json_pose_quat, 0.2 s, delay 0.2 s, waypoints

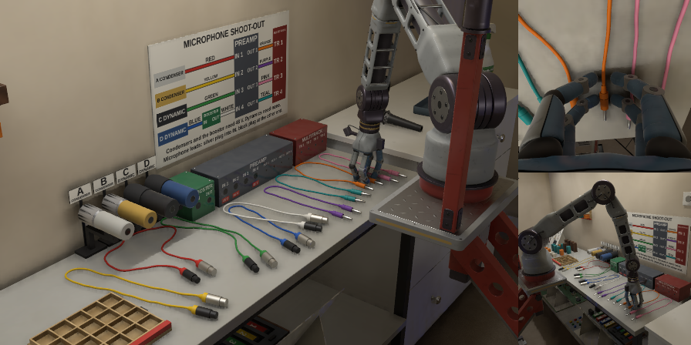R 591 -312 15, 3 -1 -100, -10 -100 1, 17, tips 18 -17 146, 18 16 147, -18 16 146, -18 -16 146. Base. Camera -308 1360 866, 56 -72 -41, -79 -62 0
{"arm": {"position": [0.591, -0.312, 0.015], "rotation": [0.005, 0.999, -0.048, 0.014], "gripper": 0.017, "thumb": [0.018, -0.017, 0.146], "index": [0.018, 0.016, 0.147], "middle": [-0.018, 0.016, 0.146], "ring": [-0.018, -0.016, 0.146]}, "base": [0.000, 0.000, 0.000]}

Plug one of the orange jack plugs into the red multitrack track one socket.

{"arm": {"position": [0.591, -0.312, 0.013], "rotation": [0.002, 0.999, -0.048, 0.013], "gripper": 0.005, "thumb": [0.018, -0.010, 0.147], "index": [0.018, 0.010, 0.147], "middle": [-0.018, 0.011, 0.147], "ring": [-0.018, -0.011, 0.146]}, "base": [0.000, 0.001, 0.000]}
